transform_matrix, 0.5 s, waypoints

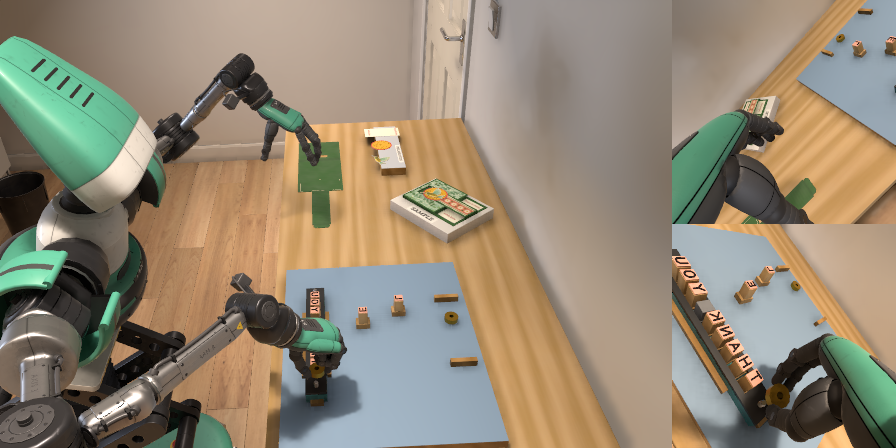R 483 -186 89, 1 0 -100, 89 45 1, 20, tips 16 28 124, 24 62 125, 7 63 125, -10 43 56, -22 42 51. L 434 316 231, 1 0 -100, -97 25 0, 96, tips 15 12 123, 21 -106 124, 4 -106 125, -13 -107 122, -28 -104 102. Base. Camera 511 -934 899, 2 83 -56, 100 -4 -3
right matrix: -0.449 0.893 0.006 0.483 0.893 0.449 0.004 -0.186 0.001 0.007 -1.000 0.089; gripper: 0.020; thumb: 0.016 0.028 0.124; index: 0.024 0.062 0.125; middle: 0.007 0.063 0.125; ring: -0.010 0.043 0.056; little: -0.022 0.042 0.051
left matrix: -0.253 -0.968 0.005 0.434 -0.968 0.253 0.004 0.316 -0.005 -0.004 -1.000 0.231; gripper: 0.096; thumb: 0.015 0.012 0.123; index: 0.021 -0.106 0.124; middle: 0.004 -0.106 0.125; ring: -0.013 -0.107 0.122; little: -0.028 -0.104 0.102
base: 0.000 0.000 0.000

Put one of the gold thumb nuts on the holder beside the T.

right matrix: -0.451 0.893 0.000 0.479 0.893 0.451 0.002 -0.189 0.002 0.001 -1.000 0.078; gripper: 0.006; thumb: 0.016 0.040 0.121; index: 0.023 0.056 0.123; middle: 0.006 0.056 0.122; ring: -0.011 0.043 0.055; little: -0.021 0.041 0.051
left matrix: -0.252 -0.968 0.005 0.435 -0.968 0.252 0.004 0.316 -0.005 -0.004 -1.000 0.230
base: 0.001 0.000 0.000
